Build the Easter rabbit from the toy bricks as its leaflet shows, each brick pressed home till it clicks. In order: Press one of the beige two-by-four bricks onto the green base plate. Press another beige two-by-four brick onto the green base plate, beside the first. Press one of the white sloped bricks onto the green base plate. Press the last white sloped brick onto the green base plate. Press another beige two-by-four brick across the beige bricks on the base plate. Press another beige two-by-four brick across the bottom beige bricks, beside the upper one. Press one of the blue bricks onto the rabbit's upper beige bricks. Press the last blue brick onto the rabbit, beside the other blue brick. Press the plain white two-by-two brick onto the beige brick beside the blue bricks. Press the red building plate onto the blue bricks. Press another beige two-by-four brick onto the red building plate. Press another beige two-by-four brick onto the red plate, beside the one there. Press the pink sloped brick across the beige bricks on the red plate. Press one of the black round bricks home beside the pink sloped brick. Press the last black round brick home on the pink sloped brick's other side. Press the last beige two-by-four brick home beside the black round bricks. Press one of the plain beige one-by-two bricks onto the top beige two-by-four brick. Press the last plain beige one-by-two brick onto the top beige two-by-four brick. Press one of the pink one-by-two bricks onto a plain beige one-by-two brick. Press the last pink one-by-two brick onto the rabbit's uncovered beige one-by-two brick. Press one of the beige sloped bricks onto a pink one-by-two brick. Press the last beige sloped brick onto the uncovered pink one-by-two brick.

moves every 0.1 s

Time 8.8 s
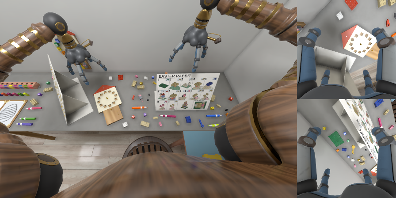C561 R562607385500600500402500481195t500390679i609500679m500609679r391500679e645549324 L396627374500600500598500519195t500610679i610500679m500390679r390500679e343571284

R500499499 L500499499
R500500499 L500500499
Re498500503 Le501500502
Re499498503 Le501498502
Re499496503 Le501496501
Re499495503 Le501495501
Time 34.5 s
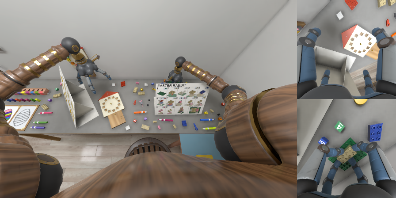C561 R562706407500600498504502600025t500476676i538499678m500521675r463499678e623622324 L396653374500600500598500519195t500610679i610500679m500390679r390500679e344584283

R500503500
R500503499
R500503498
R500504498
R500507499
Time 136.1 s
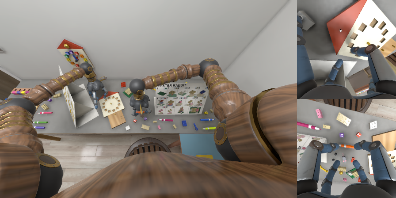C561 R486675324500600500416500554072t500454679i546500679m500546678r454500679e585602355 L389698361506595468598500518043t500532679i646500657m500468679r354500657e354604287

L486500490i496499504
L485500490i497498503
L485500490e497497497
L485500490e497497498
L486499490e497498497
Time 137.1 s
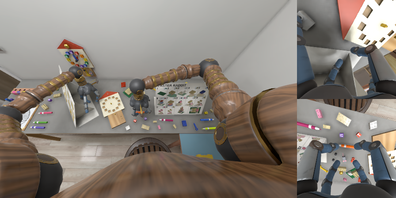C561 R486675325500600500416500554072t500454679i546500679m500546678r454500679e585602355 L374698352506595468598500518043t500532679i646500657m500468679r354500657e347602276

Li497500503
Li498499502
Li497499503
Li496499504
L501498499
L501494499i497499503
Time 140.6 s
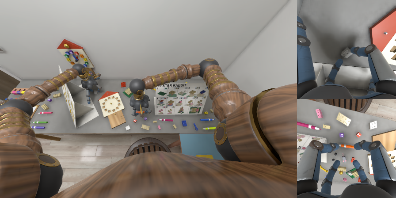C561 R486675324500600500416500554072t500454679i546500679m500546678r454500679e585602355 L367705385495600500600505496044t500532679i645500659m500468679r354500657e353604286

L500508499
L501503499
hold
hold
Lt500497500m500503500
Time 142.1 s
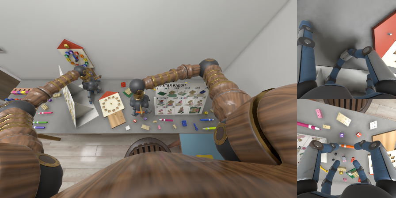C561 R486675324500600500416500554072t500454679i546500679m500546678r454500679e585602355 L367709384495600500600505496024t500522678i631500670m500478677r370500670e354605286

Li498500501r508500505
Li499500500r508500505
Li499500501r508500504
Li495500503
hold
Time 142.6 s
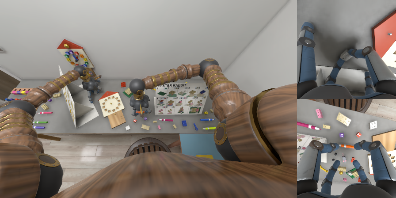C561 R486675324500600500416500554072t500454679i546500679m500546678r454500679e585602355 L367709384495600500600505496024t500522678i626500673m500478677r381500676e354606286

Li498500501r504500502
Li499500500
L501498500i498500501r503500501
L501495500
L501489499i496500502e499493504
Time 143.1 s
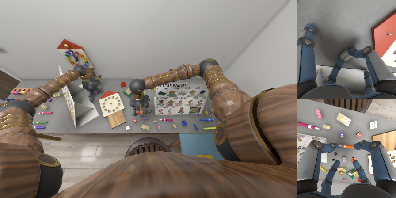C561 R486675324500600500416500554072t500454679i546500679m500546678r454500679e585602355 L367708385495600500600505496024t500522678i623500674m500478677r385500677e354605286

L502483498
L510479496500502500500
L518479494499505500500
L522484493499511500500i498500501m500536475
L522491493499516500500e500493505
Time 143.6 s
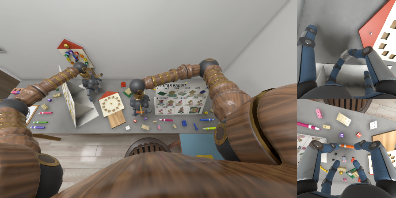C561 R486675324500600500416500554072t500454679i546500679m500546678r454500679e585602355 L374699382495600500599505484024t500522678i619500676m500478677r385500677e351600285

L520495494499518500500e501494506
L517497495499519500500e502496506
L515497495498519499500
L514497495498518499500
L515497495499518500500
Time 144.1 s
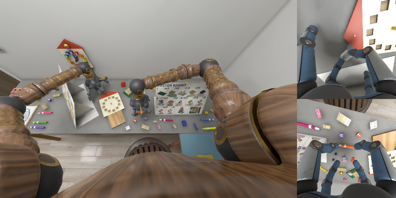C561 R486675324500600500416500554072t500454679i546500679m500546678r454500679e585602355 L383698380496600500586504450024t500522678i619500676m500478677r385500677e350597286

L515498495499518500500
L514498495499518499500e502495505
L514498495499517499500
L515498496499517500500
L515498495499518500500
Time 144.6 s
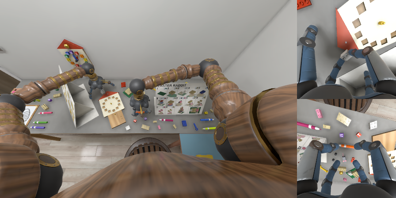C561 R486675324500600500416500554072t500454679i546500679m500546678r454500679e585602355 L391697378496600500564502423024t500522678i619500676m500478677r385500677e351595288

L514498495499518499500
L514498495499518499500e503496507
L515498495499518500500e503494507
L515498496499518500500e504496507
L515499496499518499500e504498507
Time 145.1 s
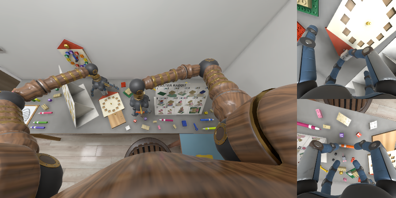C561 R486675324500600500416500554072t500454679i546500679m500546678r454500679e585602355 L399697376497600499533500406024t500522678i619500676m500478677r385500677e351593290

L515499496499518499500e504498507
L515498496500518500500e505498508
L515498497500518500500e505497508
L515498497499518499500
L515498497499518499500
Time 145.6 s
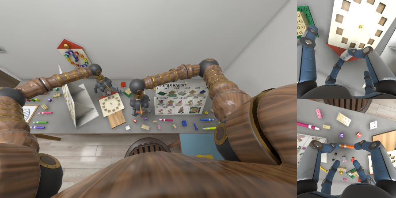C561 R486675324500600500416500554072t500454679i546500679m500546678r454500679e585602355 L406697375498600499501499400024t500522678i619500676m500478677r385500677e353591293

L515498497499518500500
L515499498499518500500
L515499499500518499500e507496510
L515498499500518499500
L515497500500518500500
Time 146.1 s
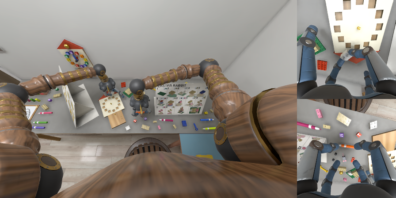C561 R486676324500600500416500554072t500454679i546500679m500546678r454500679e585602355 L414697374498600499463498407024t500522678i619500676m500478677r385500677e355589297

L515498500500518500500
L515498501499518499500
L515499502499518499500
L515499502500518500500e510495513
L515498502500518500500
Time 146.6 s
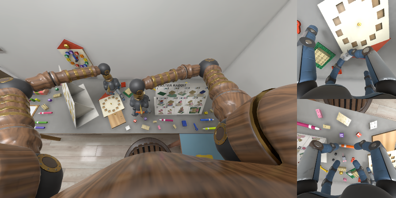C561 R486675324500600500416500554072t500454679i546500679m500546678r454500679e585602355 L422696375498600499432498426024t500522678i619500676m500478677r385500677e359587302

L514498503500518499500
L514498504500518499500
L513498504500518500500
L513498505500518500500
L514499506500518499500
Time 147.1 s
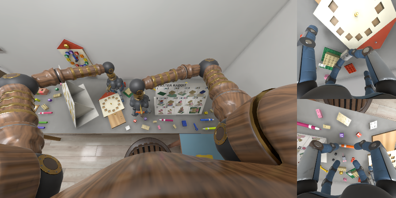C561 R486675324500600500416500554072t500454679i546500679m500546678r454500679e585602355 L430696378499600499411499455024t500522678i619500676m500478677r385500677e364586308

L513498507500518499500e512497512
L513498507500518500500
L512498507500518500500
L512499508500517499500
L510498509500517499500i499500500m500535476
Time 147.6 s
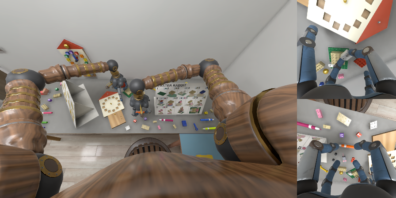C561 R486675324500600500416500554072t500454679i546500679m500546678r454500679e585602355 L435695383500600498401499485024t500522678i619500676m500478677r385500677e369585313

L511498508500518500500
L510498509500518500500e514498511
L511499510500518499500i498500500e514498511
L510499510501518499500
L510499509501518499500
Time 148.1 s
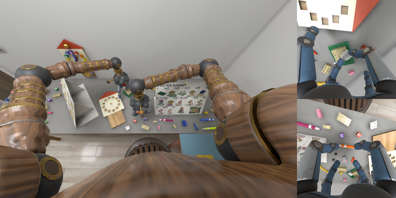C561 R486675324500600500416500554072t500454679i546500679m500546678r454500679e585602355 L441695389500600498403501524025t500522678i615500677m500478677r385500677e376584318

L510498509500518500500
L511499509500518500500
L511499510501518499500
L513500512501518499500e518501511
L515501514500517499500
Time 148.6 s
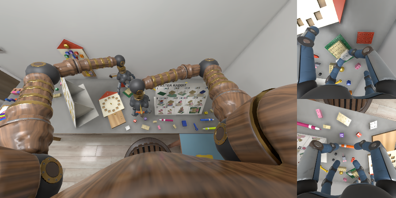C561 R486675324500600500416500554072t500454679i546500679m500546678r454500679e585602355 L448695396501600498417502556025t500522678i615500677m500478677r385500677e383585323

L515503516500512500500
L514507514501506500500
L508510507501503500500
L502511501
L500507499
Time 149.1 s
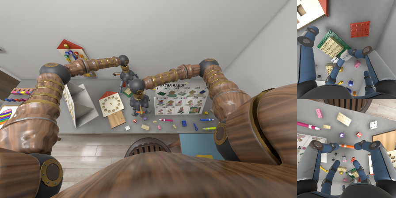C561 R486675324500600500416500554072t500454679i546500679m500546678r454500679e585602355 L452700401501600497423502564025t500522678i615500677m500478677r385500677e391589327

hold
hold
hold
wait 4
L499499499
hold
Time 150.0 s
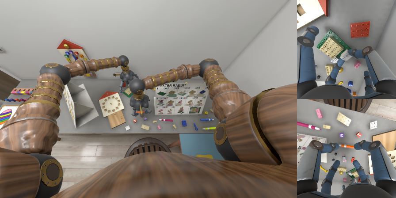C561 R486675324500600500416500554072t500454679i546500679m500546678r454500679e585602355 L452700401501600498423502564025t500522678i615500677m500478677r385500677e391589327

hold
hold
L499503498
L498507498
L498510498500500501500
L498510498
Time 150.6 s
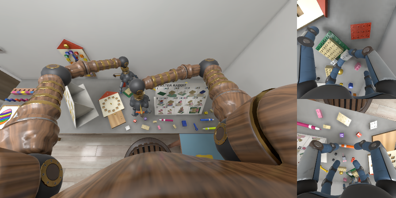C561 R486675324500600500416500554072t500454679i546500679m500546678r454500679e585602355 L451703401501600498423502564025t500522678i615500677m500478677r385500677e392591326

L498507498e505504501
L498504498e503501501
L500503498
L501502498
L500502499
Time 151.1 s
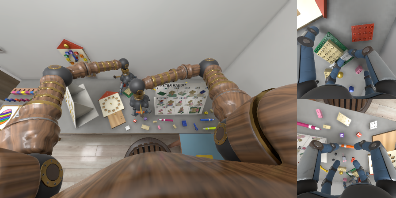C561 R486675324500600500416500554072t500454679i546500679m500546678r454500679e585602355 L451706400500600498423502564025t500522678i615500677m500478677r385500677e392592326

L500502499
L500503499
L501505499
L501507499
L501509500
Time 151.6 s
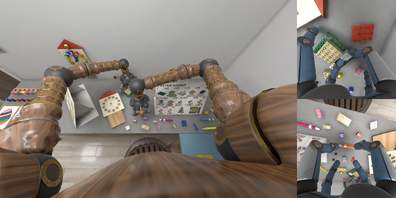C561 R486675324500600500416500554072t500454679i546500679m500546678r454500679e585602355 L451708401500600498423501564024t500522678i615500677m500478677r385500677e393593327

L501508500
L501508499m500537475
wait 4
L501508499
hold
hold
L501504499
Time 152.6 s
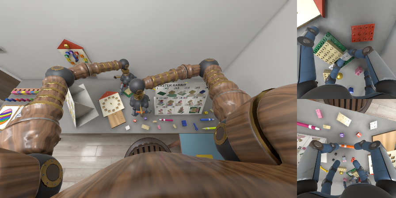C561 R486675325500600500416500554072t500454679i546500679m500546678r454500679e585602356 L451708401500600498423502564024t500522677i615500677m501478677r385500677e393593327

L501500499t500480488m499529482
L501499499t500493496m500511495
Lt500501500m501500500
Lt500501500m500499500
Lt500501500m500498500
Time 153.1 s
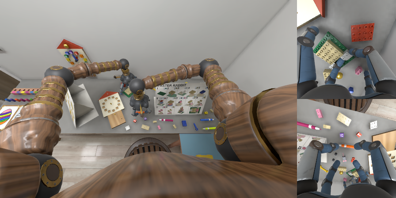C561 R486675324500600500416500554072t500454679i546500679m500546678r454500679e585602355 L451707400500600498423502564028t500525678i615500677m501477678r385500677e393593327

Lt500501499m500498499
Lt500502499i502500499m500497500r498500499
Lm500497500
L500498499
L500492499m500497501
L500485498i502500499r498500499
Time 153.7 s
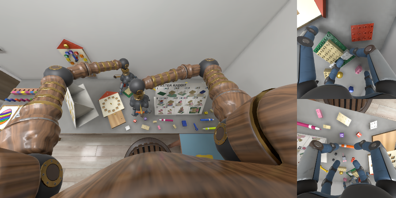C561 R486675324500600500416500554072t500454679i546500679m500546678r454500679e585602355 L451706400500600498423502564034t500527677i617500676m501473677r383500676e392592326

L500478496t500501501i515500492r486500493e495487501
L500474493t500502501i520500489m500498501r483500491e492484500
L499474487501500500500t500502501i516500490r483500490e487485497
L499477481i515500490r484500489e485488495
L499482480i510500492r488500491e486489494
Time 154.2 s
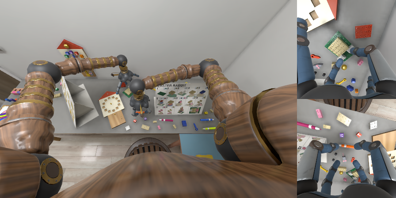C561 R486675324500600500416500554072t500454679i546500679m500546678r454500679e585602355 L451693394500600500423500564038t500529678i642500661m501471678r360500663e385584324

L500486481500500500500i507500494r492500493
L499489484i503500497
L500491487r498500498
L500495492i505500496r495500496
L500498497500500500500i505500496
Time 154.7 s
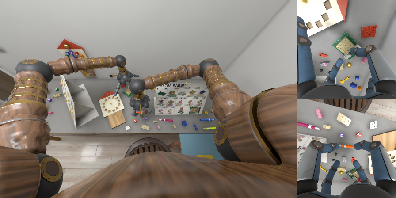C561 R486675324500600500416500554072t500454679i546500679m500546678r454500679e585602355 L451689388500600500423500564038t500529678i644500659m501471678r355500659e379580322

Li503500497r498500498
hold
Li502500498 B500500499
B499502489
B498506472
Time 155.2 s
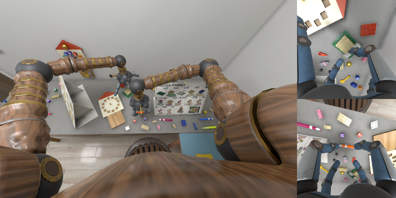C561 R486675324500600500416500554072t500454679i546500679m500546678r454500679e584602356 L451689388500600500423500564038t500529678i644500659m501471678r354500658e378580320

B496510456
B496512450
B496511454
B497508466
B499503484
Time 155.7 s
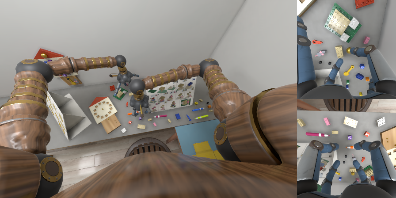C561 R486675324500600500416500554072t500454679i546500679m500546678r454500679e584602356 L451689388500600500423500564038t500529678i644500659m501471678r354500658e379580321

hold
hold
hold
hold
hold
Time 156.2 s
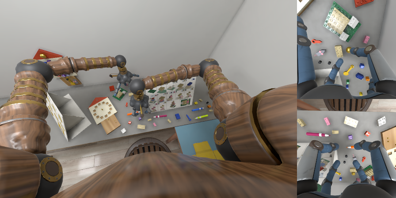C561 R486675324500600500416500554072t500454679i546500679m500546678r454500679e585602355 L451689388500600500423500564038t500529678i644500659m501471678r354500658e379580322

hold
hold
R510500501t500498500i502500500m500502500r498500500 L493494498
R520501502 L484488496
R529501502 L477483495
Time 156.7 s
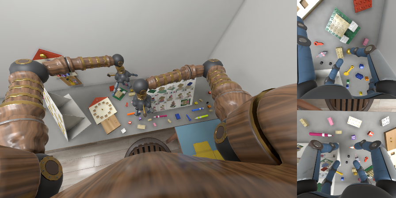C561 R492676325500600500416500554075t500453679i547500679m500547678r452500679e590602354 L446685387500600500423500564038t500529678i644500659m501471678r354500658e376578320

R535501502 L473479494e481488488
R542502505 L467476493e478484485
R547503506500499500500 L462473493e475483481
R550503506 L459471493e475483479
R551503506500499499500 L459471492e476482479
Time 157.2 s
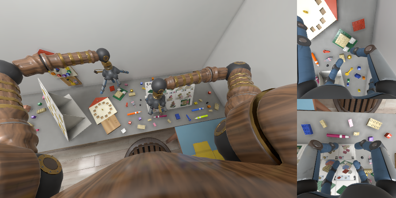C561 R517678329499600500415499553076t500452679i548500679m500547678r452500679e617597343 L426672383500600500423500564038t500529678i644500659m501471678r354500658e362570309

R551503506500499499500e549482471 L459471492e478482478
R551503506e547479467 L459471492e479483477
R551502507500499499500e544475465 L458469493e482482477
R551504506e541477463 L459472491e484485476
R551503506500499500500e537477461 L458471492e483484478
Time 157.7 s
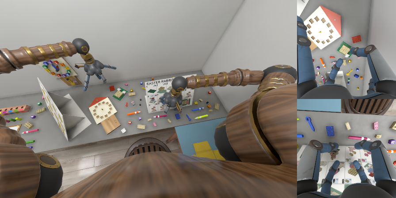C561 R545680334500600500414500551076t500452679i548500679m500547678r452500679e643585324 L402655379500600500423500564038t500529678i644500659m501471678r354500658e349558295

R551502506 L458471492e486485478
R551502506500499499500 L459471492e488484479
R551503506 L460472493e490486481
R551503507 L462474493e491489482
R551503507500499500500 L466477493e493489484
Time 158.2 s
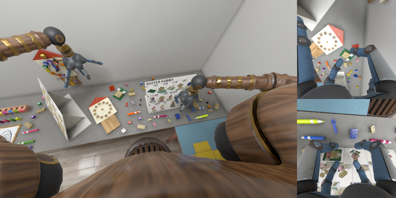C561 R574681338500600500413500550076t500452679i548500679m500547678r452500679e660572301 L380640375500600500423500564038t500529678i644500659m501471678r354500658e342549281

R551503506 L470479494
R551503505 L473481495
R551503506500499499500 L477483495
R551503507 L480486496
R551502507e505486478 L484489496
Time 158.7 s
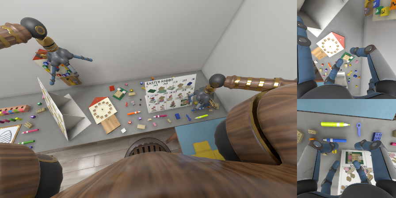C561 R602683343500600499412500548076t500452679i548500679m500547678r452500679e668562282 L367631373500600500423500564038t500529678i644500659m501471678r354500658e339545273

R550502506501499500500e504486479 L488491497
R551503506e503488482 L493494498
R551503506
R550503506500499499500
R549503506
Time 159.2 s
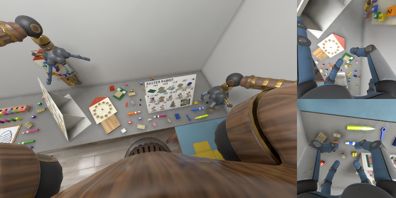C561 R630686347500600500411500546076t500452679i548500679m500547678r452500679e670556271 L364629372500600500423500564038t500529678i644500659m501471678r354500658e338544272

R546503505
R541503504501499500500e500501496
R537503504 Le501500502
R533503504500500499500
R527505503
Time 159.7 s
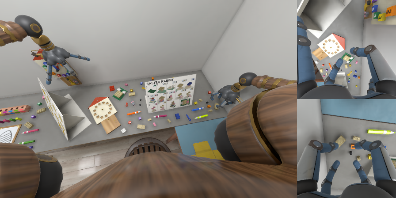C561 R650688350499600500411499545076t500452679i548500679m500547678r452500679e670557267 L364629372500600500423500564038t500529678i644500659m501471678r354500658e338544272

R522507502
R513509501
R504511499
R500507499
hold
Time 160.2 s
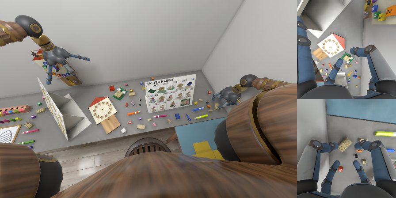C561 R657693351500600500411500545076t500452679i548500679m500547678r452500679e670562267 L364629372500600500423500564038t500529678i644500659m501471678r354500658e338544272

hold
hold
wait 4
R499498499
hold
hold
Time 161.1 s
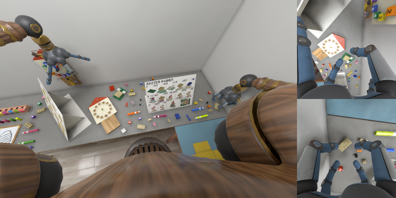C561 R657693351500600500411500545076t500452679i548500679m500547678r452500679e670561267 L364629372500600500423500564038t500529678i644500659m501471678r354500658e338544272

hold
R504505496
R508511494
R506519495
R503524498501499500500e499517506
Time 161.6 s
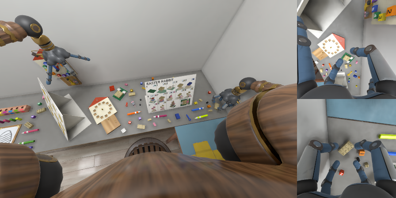C561 R659699350500600500411500545075t500453679i548500679m500547678r452500679e670565267 L364629372500600500423500564038t500529678i644500659m501471678r354500658e338544272

R501524499
R501520499
R501516499500500500500
R501512499t500499500
R501506499
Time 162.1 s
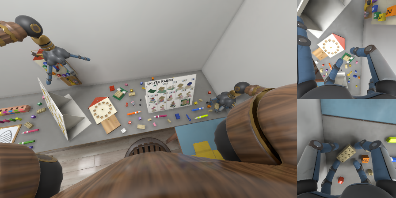C561 R659709350500600500411500545075t500453679i548500679m500547678r452500679e670573269 L364629372500600500423500564038t500529678i644500659m501471678r354500658e338544272

hold
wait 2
Rt500505500i495500500m500495500r505500500
Rt500511500i489500500m500490500r511500500
R500499499t500512500i489500500m500489500r511500500
Rt500512500i488500500m500489500r512500500
